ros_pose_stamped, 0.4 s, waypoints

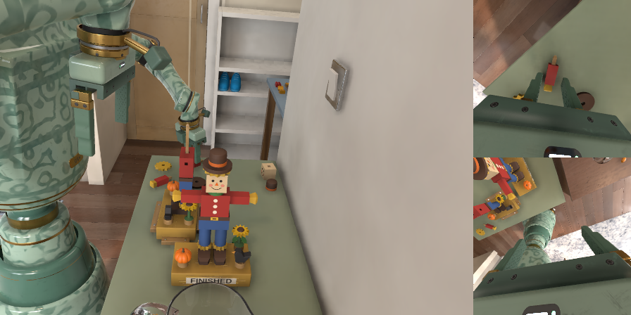R 361 -243 394, -9 0 -100, 0 -100 0, 110. L 373 335 39, 10 9 -99, 75 -66 1, 38. Base. Camera 604 -717 635, -7 88 -48, 99 12 8
right_pose: {position: {x: 0.3612, y: -0.2431, z: 0.3944}, orientation: {x: -0.999, y: -0.001, z: 0.044, w: 0.001}}
right_gripper: {position: 0.1100}
left_pose: {position: {x: 0.3726, y: 0.3349, z: 0.0393}, orientation: {x: -0.908, y: -0.414, z: -0.064, w: 0.021}}
left_gripper: {position: 0.0376}
base: {forward: 0.0000, left: 0.0000, turn_left: 0.000}

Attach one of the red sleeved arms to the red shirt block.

left_pose: {position: {x: 0.3720, y: 0.3383, z: 0.0168}, orientation: {x: -0.906, y: -0.418, z: -0.063, w: 0.022}}
